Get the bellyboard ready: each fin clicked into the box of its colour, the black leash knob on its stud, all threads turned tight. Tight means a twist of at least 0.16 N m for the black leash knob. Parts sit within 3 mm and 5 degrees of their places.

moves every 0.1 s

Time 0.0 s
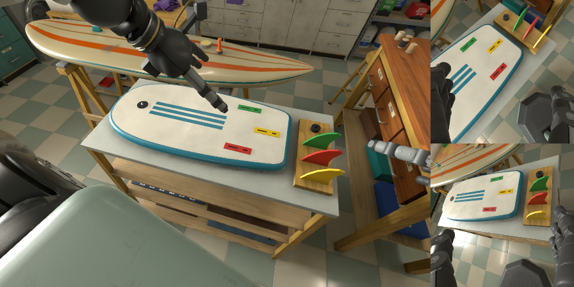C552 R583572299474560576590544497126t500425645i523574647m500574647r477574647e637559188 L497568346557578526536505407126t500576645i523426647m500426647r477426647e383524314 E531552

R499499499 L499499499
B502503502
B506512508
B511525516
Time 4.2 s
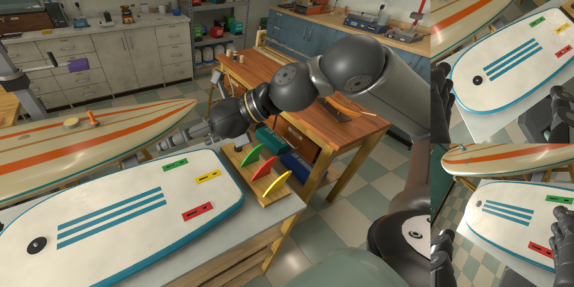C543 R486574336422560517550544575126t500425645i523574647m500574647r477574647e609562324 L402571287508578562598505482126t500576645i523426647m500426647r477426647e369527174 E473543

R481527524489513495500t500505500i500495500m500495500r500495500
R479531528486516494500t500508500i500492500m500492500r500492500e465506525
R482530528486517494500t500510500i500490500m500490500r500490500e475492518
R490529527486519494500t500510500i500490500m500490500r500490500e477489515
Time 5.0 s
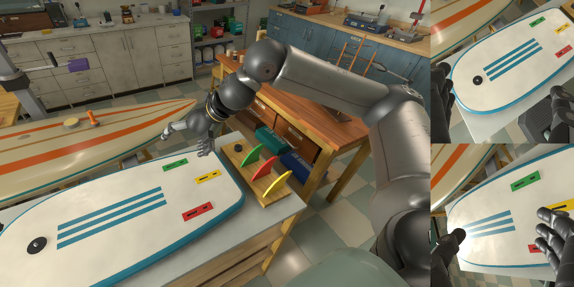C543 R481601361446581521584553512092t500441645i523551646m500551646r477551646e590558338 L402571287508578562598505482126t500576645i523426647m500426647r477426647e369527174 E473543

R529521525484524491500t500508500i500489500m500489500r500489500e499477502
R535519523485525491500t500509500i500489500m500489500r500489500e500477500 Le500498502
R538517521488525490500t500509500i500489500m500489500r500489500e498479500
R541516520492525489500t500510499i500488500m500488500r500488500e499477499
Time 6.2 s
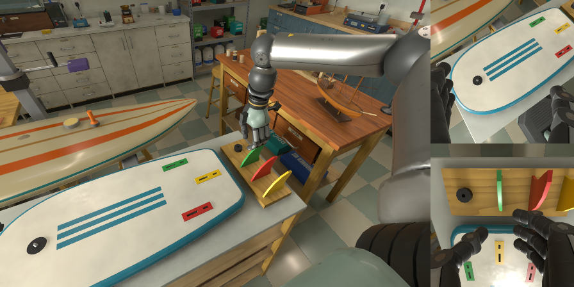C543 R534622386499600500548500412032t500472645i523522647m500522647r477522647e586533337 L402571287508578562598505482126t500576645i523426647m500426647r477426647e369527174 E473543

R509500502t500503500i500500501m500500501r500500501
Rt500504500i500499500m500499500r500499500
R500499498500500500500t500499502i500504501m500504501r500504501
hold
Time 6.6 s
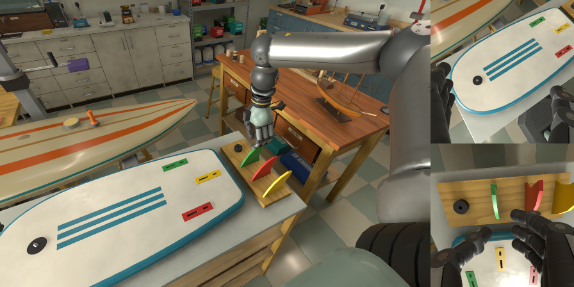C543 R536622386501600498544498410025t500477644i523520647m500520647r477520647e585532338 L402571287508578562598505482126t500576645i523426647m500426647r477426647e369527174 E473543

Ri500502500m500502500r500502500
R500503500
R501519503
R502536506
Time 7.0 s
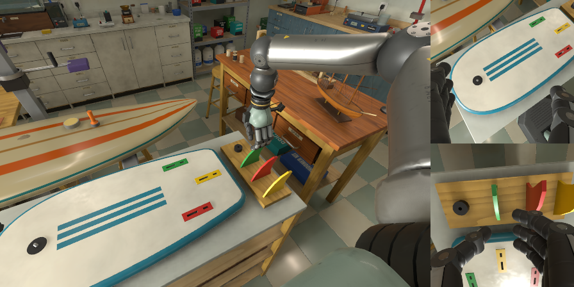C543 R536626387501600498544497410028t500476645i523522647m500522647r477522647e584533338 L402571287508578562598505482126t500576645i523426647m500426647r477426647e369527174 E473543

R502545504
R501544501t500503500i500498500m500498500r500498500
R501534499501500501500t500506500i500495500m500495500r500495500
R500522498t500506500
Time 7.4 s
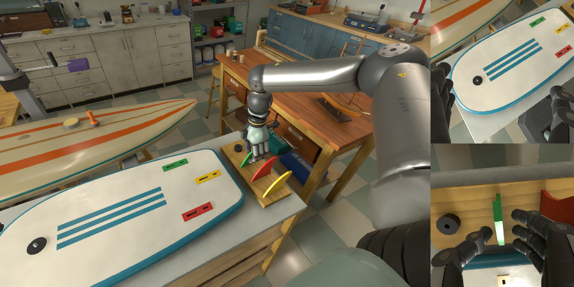C544 R536644388501600497544497410024t500478645i523520647m500520647r477520647e582542341 L402571287508578562598505482126t500576645i523426647m500426647r477426647e369527173 E473543

R500509498t500506500i500495500m500495500r500495500
R500502499t500506500i500495500m500495500r500495500
Rt500506500i500495500m500495500r500495500
R501499499t500506500i500495500m500495500r500495500
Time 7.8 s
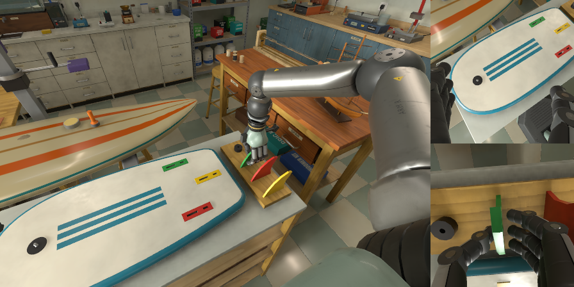C543 R536647389500600498544498410011t500485645i523514647m500514647r477514647e582543341 L402571287508578562598505482126t500576645i523426647m500426647r477426647e369527174 E473543

Rt500506500i500495500m500495500r500495500
Rt500506500i500495500m500495500r500495500
Rt500501500i500495500m500495500r500495500
Rt500507497i500497499m500497499r500497499
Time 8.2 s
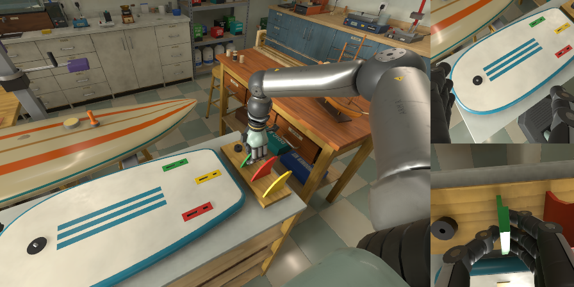C543 R536647389500600498544498410004t500488646i523510647m500510647r477510647e582543341 L402571287508578562598505482126t500576645i523426647m500426647r477426647e369527174 E473543

Rt500519490i500491496m500491496r500491496
Rt500530482i500486493m500486493r500486493
Rt500531480i500484492m500484492r500484492
Rt500531480i500483492m500483492r500483492
hold
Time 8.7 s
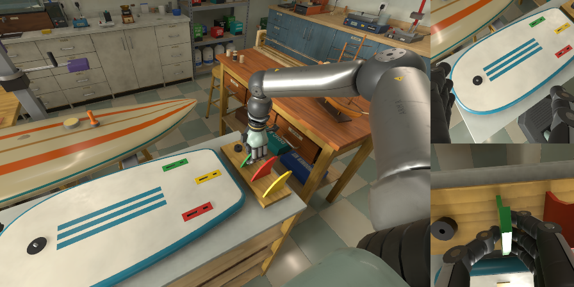C543 R536647388500600498544498410001t500491645i523509647m500509647r477509647e582543341 L402571287508578562598505482126t500576645i523426647m500426647r477426647e369527174 E473543

hold
R500491499
R498482498501500500500
R488472496510500502500e511485493
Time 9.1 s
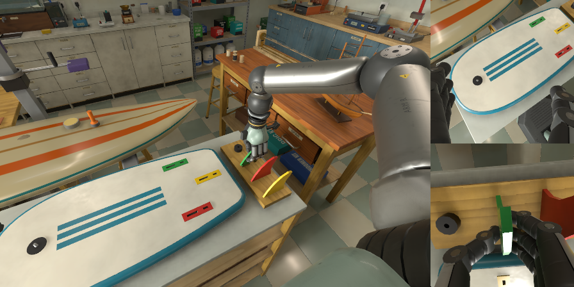C544 R536642388500600500544500410001t500491645i523509647m500509647r477509647e583542340 L402571287508578562598505482126t500576645i523426647m500426647r477426647e369527173 E473543

R475465493520499504500
R462470490526499506500
R452481488527500508500
R447489489518500509500
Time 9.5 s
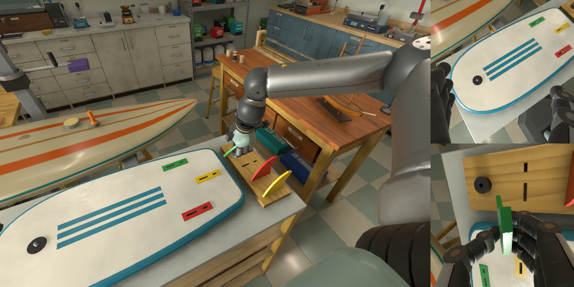C543 R517631386491593536542537417001t500491645i523509647m500509647r477509647e589537337 L402571287508578562598505482126t500576645i523426647m500426647r477426647e369527174 E473543

R444493491507499508500e471496512
R445497493501498505500e462494514
R445498492499498505500e459496513
R446500491496499504500
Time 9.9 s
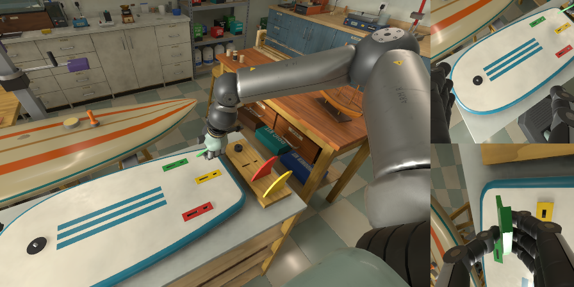C543 R493630382483591537541541419001t500491645i523509647m500509647r477509647e575536342 L402571287508578562598505482126t500576645i523426647m500426647r477426647e370527174 E473543

R446501492493499501500
R454503494486499495500
R463504496480500490500e431499503
R469505498478500489500e425498496
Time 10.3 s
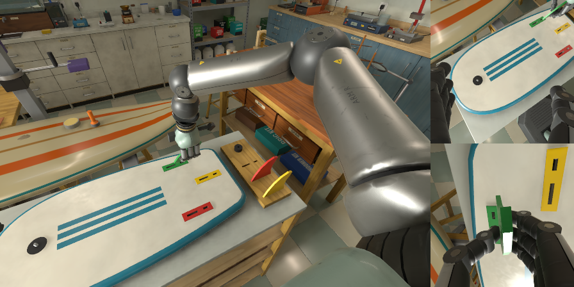C543 R473632380491599514544516412001t500491645i523509647m500509647r477509647e549536346 L402571287508578562598505482126t500576645i523426647m500426647r477426647e370527174 E473543

R475505498481500489500e428502490
R481506498485500490500e430509485
R486504499488500493500e440512483
R493501499494500497500
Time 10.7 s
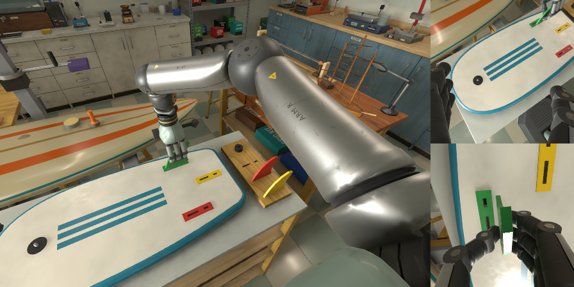C543 R465635379504600492545491411001t500491645i523509647m500509647r477509647e520538340 L402571287508578562598505482126t500576645i523426647m500426647r477426647e370527174 E473543

hold
R503499500
hold
hold
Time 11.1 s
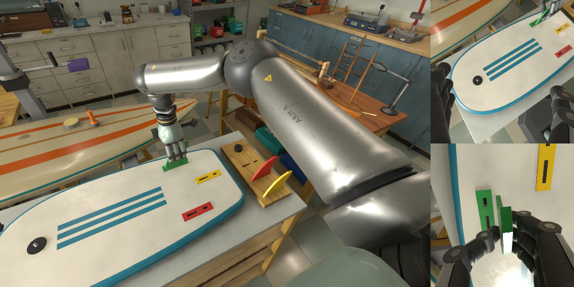C543 R465635379504600492545491411001t500491645i523509647m500509647r477509647e518538340 L402571287508578562598505482126t500576645i523426647m500426647r477426647e370527174 E473543

R497504508500501499500
R493508515
R493507513499501500500
R497505507
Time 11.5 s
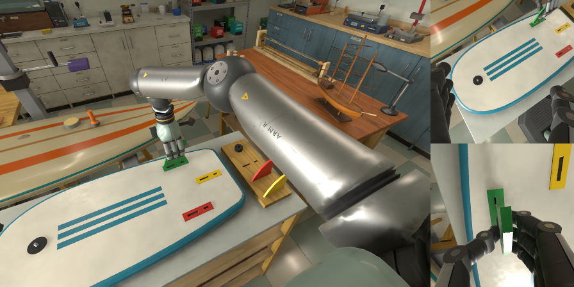C543 R463638384505599490543489411001t500491645i523509647m500509647r477509647e509544336 L402571287508578562598505482126t500576645i523426647m500426647r477426647e370527174 E473543

R501504502
R503504499
R502504499
R501505499
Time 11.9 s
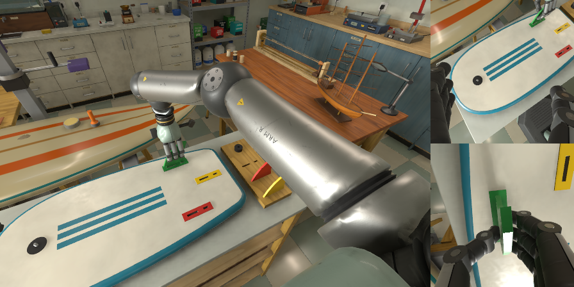C543 R462640385505599490543489411001t500491645i523509647m500509647r477509647e507547336 L402571287508578562598505482126t500576645i523426647m500426647r477426647e370527174 E473543

R501506499t500530482
R502505499
R502503499
hold
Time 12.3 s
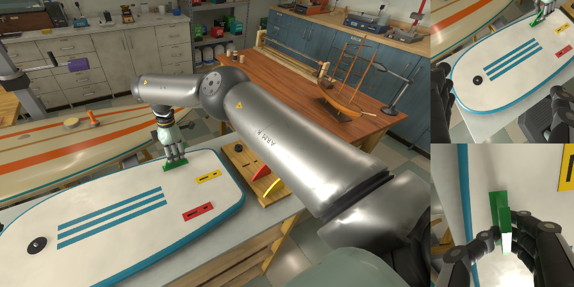C543 R462642385505599490543489411001t500491645i523509647m500509647r477509647e507548335 L402571287508578562598505482126t500576645i523426647m500426647r477426647e370527174 E473543

hold
hold
R502502499
R502506499
R501508499
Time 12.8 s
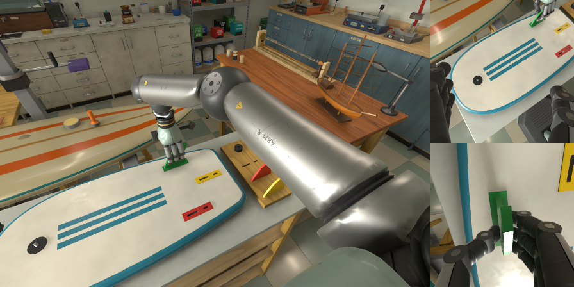C543 R462642385505599491543489410000t500491645i523509647m500509647r477509647e507549336 L402571287508578562598505482126t500576645i523426647m500426647r477426647e370527174 E473543

R501510499
R501512499
R501514499t500530481
R502515499
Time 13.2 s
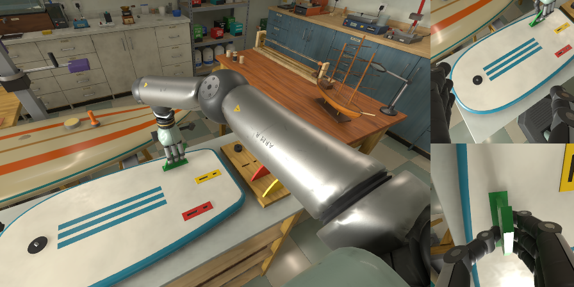C543 R462643386505599491543490410000t500492644i523510647m500510647r477510647e506550336 L402571288508578562598505482126t500576645i523426647m500426647r477426647e369527175 E473543

R502516499
hold
hold
R502511498
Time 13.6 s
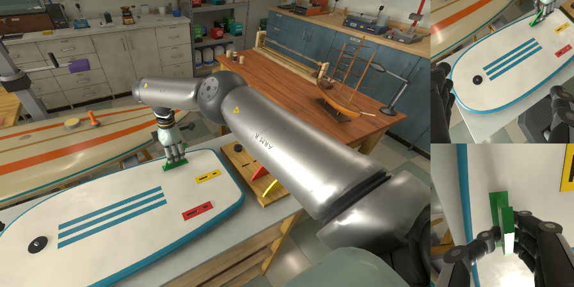C543 R462643386504599491543490410000t500492644i523510646m500510646r477510646e505551336 L402571288508578562598505482126t500576645i523426647m500426647r477426647e369527176 E473543

R502506498
R501502499
R501498499
R502497498
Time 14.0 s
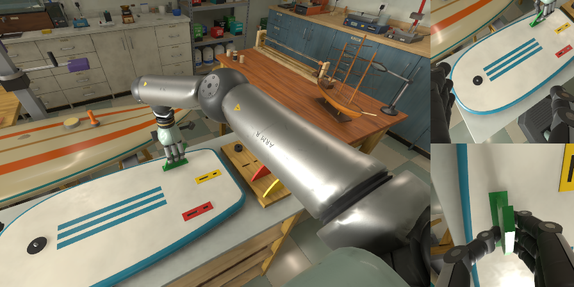C543 R462643385505599490543489411000t500492644i523510647m500510647r477510647e506549335 L402571287508578562598505482126t500576645i523426647m500426647r477426647e370527174 E473543

R502496499
R501495499
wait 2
R501497499t500516491i500491496m500491496r500491496
R501498499t500501500i500499500m500499500r500499500
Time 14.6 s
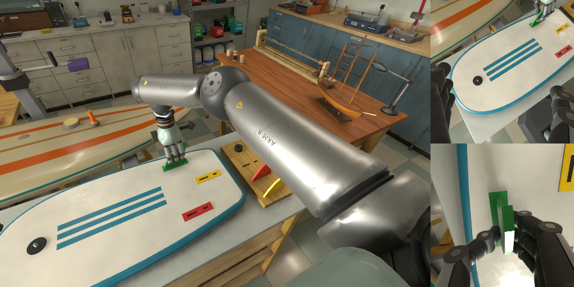C543 R462642384505599490543489411001t500491645i523510647m500510647r477510647e507548335 L402571287508578562598505482126t500576645i523426647m500426647r477426647e370527173 E473543

Rt500499500i500501500m500501500r500501500
R502499499
Rt500500499i500500499m500500499r500500499
Rt500500499i500501499m500501499r500501499
Rt500495499i500504499m500504499r500504499
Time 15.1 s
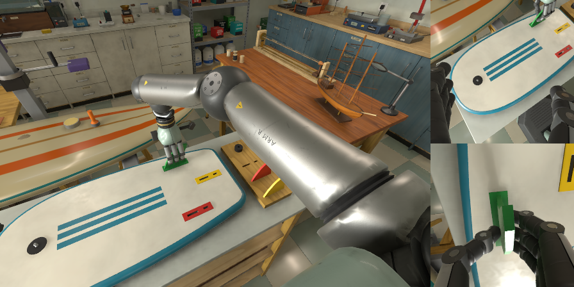C543 R462642385505599491543489411006t500489645i523512647m500513647r477513647e507549335 L402571287508578562598505482126t500576645i523426647m500426647r477426647e370527174 E473543

Rt500490500i500508500m500508500r500509500
Rt500487500i500510500m500510500r500510500
Rt500491500i500507500m500507500r500506500
Ri500503500m500503500
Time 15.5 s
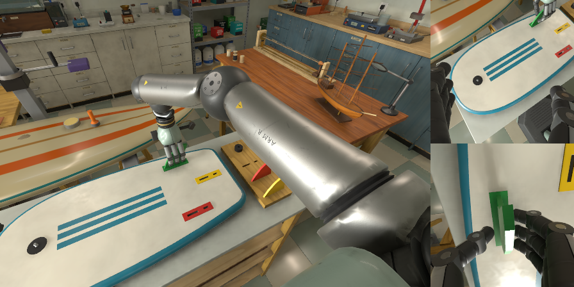C543 R462642385505599491543489410025t500479645i523521647m500521647r477522646e507548336 L402571287508578562598505482126t500576645i523426647m500426647r477426647e370527174 E473543

Rt500498500
hold
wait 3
R503499498
hold
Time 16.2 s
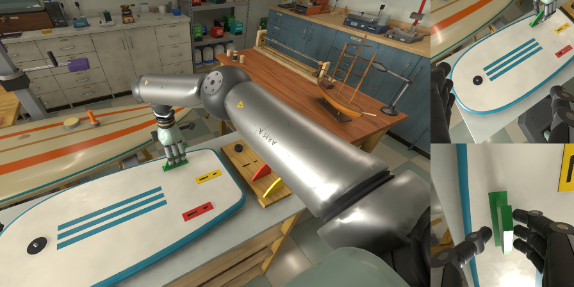C543 R463642384505599490543489411027t500477645i523522647m500522647r477522646e507548336 L402571287508578562598505482126t500576645i523426647m500426647r477426647e370527174 E473543

hold
hold
R502479499
R504462498501500501500
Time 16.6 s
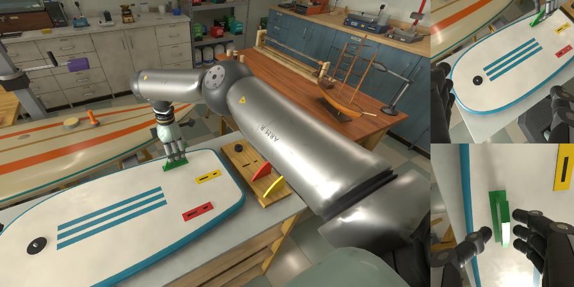C544 R463636385505599491543490410027t500477645i523522647m500522647r477522646e508546336 L402571287508578562598505482126t500576645i523426647m500426647r477426647e370527173 E473543

R511463496504500503500
R517474493507500505500e551476519
R518477493509500506500
R520480493512500507500
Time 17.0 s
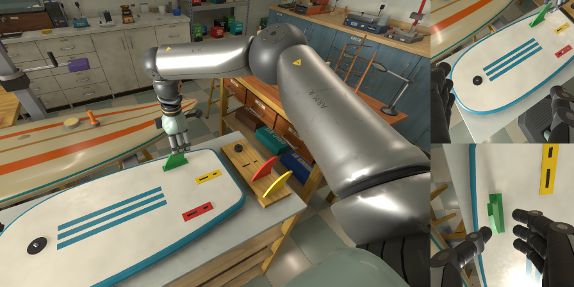C543 R468625383497600503544504410027t500477645i523522647m500522647r477522646e529534342 L402571287508578562598505482126t500576645i523426647m500426647r477426647e369527174 E473543

R523487491514500508500
R527491489516500509500
R529493487516500510500
R537493485514500508500
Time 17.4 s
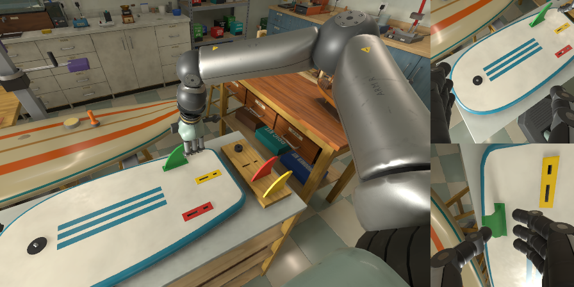C543 R480621379484595527541532414027t500477645i523522647m500522647r477522646e557530344 L402571287508578562598505482126t500576645i523426647m500426647r477426647e369527174 E473543

R548494482512500505500
R553495481508500501500
R553497481502500497500
R553499482498500495500e538500485
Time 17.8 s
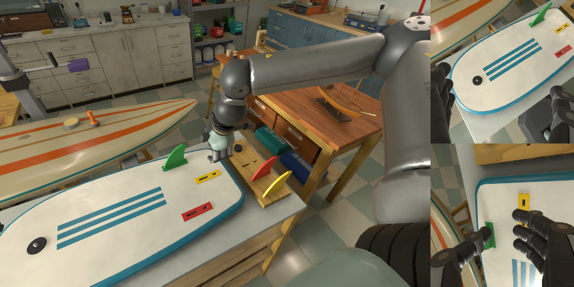C543 R502619371484592536540540418027t500477645i523522647m500522647r477522646e581531339 L402571287508578562598505482126t500576645i523426647m500426647r477426647e369527174 E473543

R552500483496501494500
R552500483495501494500
R553501483494501493500
R553503483490501493500
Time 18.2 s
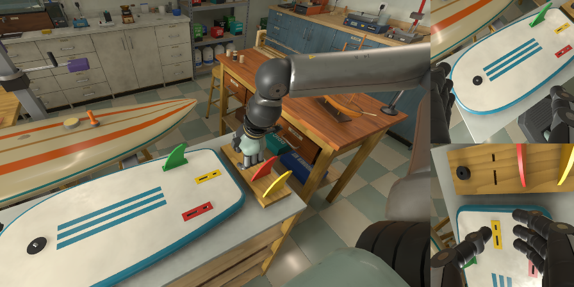C543 R525619364493596529542529414027t500477645i523522647m500522647r477522646e598533331 L402571287508578562598505482126t500576645i523426647m500426647r477426647e369527174 E473543

R553504484487500493500
R550505486484500494500
R549507486481501495500e518507486
R540509488484500496500e512504490
